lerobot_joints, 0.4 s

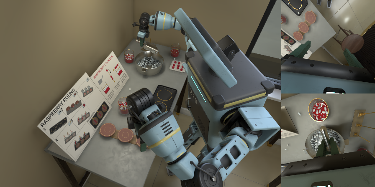R joints 104 111 -90 89 -92 88 13, 218 -725 1042, 6 -4 -100, -58 -82 -1, 15. L joints 114 35 -70 95 104 -116 65, 440 180 1248, 0 0 -100, 1 100 0, 110. Torso joints 500. Base. Camera 542 608 1970, -16 -66 -74, -98 22 1
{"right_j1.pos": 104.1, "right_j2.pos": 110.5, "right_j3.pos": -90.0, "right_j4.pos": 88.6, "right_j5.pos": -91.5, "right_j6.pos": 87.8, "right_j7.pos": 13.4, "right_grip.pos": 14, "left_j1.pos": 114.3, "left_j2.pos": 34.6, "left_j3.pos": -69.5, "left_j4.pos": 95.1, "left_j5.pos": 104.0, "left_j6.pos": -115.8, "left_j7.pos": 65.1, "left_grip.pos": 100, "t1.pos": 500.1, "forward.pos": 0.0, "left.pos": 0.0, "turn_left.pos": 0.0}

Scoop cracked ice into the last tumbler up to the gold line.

{"right_j1.pos": 108.4, "right_j2.pos": 117.7, "right_j3.pos": -88.2, "right_j4.pos": 104.0, "right_j5.pos": -97.9, "right_j6.pos": 79.2, "right_j7.pos": 21.6, "right_grip.pos": 0, "left_j1.pos": 114.2, "left_j2.pos": 34.6, "left_j3.pos": -69.5, "left_j4.pos": 95.2, "left_j5.pos": 104.0, "left_j6.pos": -115.7, "left_j7.pos": 65.2, "left_grip.pos": 100, "t1.pos": 500.1, "forward.pos": -0.2, "left.pos": 0.0, "turn_left.pos": 0.0}
